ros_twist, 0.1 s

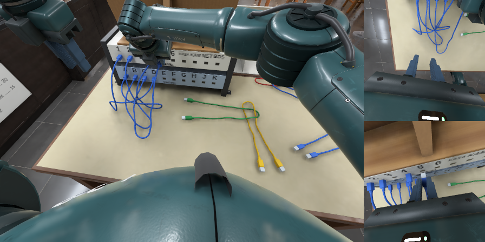R 583 156 166, 61 -2 -80, -2 -100 0, 13. L 388 291 263, 17 -3 -98, -19 -98 0, 30. Base. Head 8 52. Camera 103 10 463, 61 9 -79, 14 -99 0

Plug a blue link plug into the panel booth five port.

right_twist: {linear: {x: 0.043, y: -0.003, z: 0.003}, angular: {x: 0.00, y: 0.00, z: 0.00}}
right_gripper: {position: 0.000}
left_twist: {linear: {x: 0.000, y: 0.000, z: 0.000}, angular: {x: 0.00, y: 0.00, z: 0.00}}
left_gripper: {position: 0.030}
cmd_vel: {linear: {x: 0.000, y: 0.000}, angular: {z: 0.00}}
head: {pan: 0.00, tilt: 0.00}
